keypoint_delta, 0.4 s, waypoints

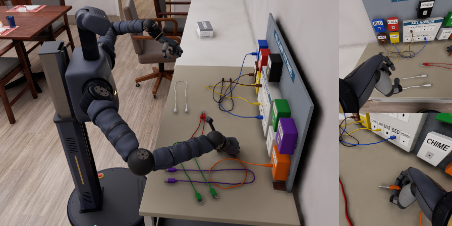R 215 943 1053, -14 89 43, 95 0 30, 4, tips 18 32 107, 19 58 109, 6 43 74, -10 40 66, -21 39 59. L -7 717 1545, 9 87 -49, -98 -1 -19, 14, tips 17 -26 107, 18 -68 108, 6 -44 74, -10 -40 66, -21 -39 59. Base. Camera 941, -2 57 82, 100 4 0

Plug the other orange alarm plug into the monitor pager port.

R500501500504499501496499499t500509496i501491495m500500497r500500498l501500498 L500500500496500499505500501t500500500m500500500r500500500l500500500 B500500500
